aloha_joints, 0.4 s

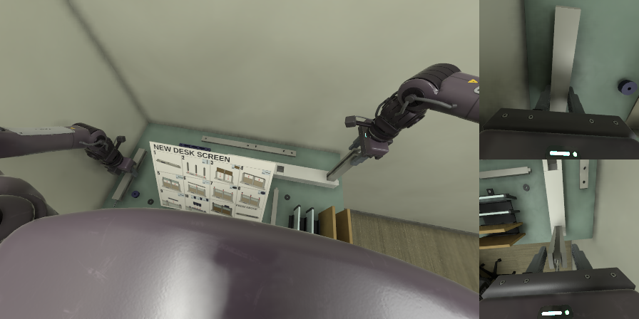R joints 106 52 -125 95 -67 8 42, 498 -309 233, 0 0 -100, 100 -1 0, 50. L joints 71 71 -126 71 -37 9 -84, 356 553 23, -1 0 -100, -1 -100 0, 30. Torso joints 938. Base. Camera 121 14 770, 47 9 -88, 19 -98 0
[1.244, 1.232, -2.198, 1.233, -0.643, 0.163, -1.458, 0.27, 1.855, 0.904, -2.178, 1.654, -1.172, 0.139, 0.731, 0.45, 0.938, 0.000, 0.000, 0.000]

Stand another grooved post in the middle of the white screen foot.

[1.466, 1.407, -2.122, 1.462, -0.922, 0.048, -1.440, 0.00, 1.994, 0.870, -2.142, 1.699, -1.294, 0.232, 0.791, 0.45, 0.938, 0.000, 0.000, 0.000]
